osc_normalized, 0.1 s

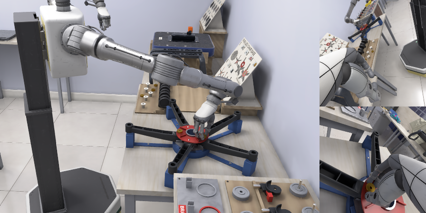R 545 -505 872, 0 0 -100, -94 -34 0, 18, tips 16 33 134, 26 67 135, 7 66 135, -11 46 60. L 366 580 1092, 0 0 -100, -17 99 0, 4, tips 17 -36 122, 19 -66 124, 7 -47 80, -11 -43 71. Base. Camera -117 -1516 1620, 36 81 -46, 92 -38 4

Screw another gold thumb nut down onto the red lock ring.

[-0.001, -0.002, 0.002, 0.004, -0.006, -0.331, 0.95, 0.000, 0.000, 0.000, 0.000, 0.000, 0.000, 0.000, 0.000, 0.000, 0.000, 0.000, 0.000, 0.000, 0.000, 0.000, 0.000, 0.000, 0.000, 0.93, 0.000, 0.000, 0.000, 0.000, 0.000, 0.000, 0.000, 0.000, 0.000, 0.000, 0.000, 0.000, 0.000, 0.000, 0.000]
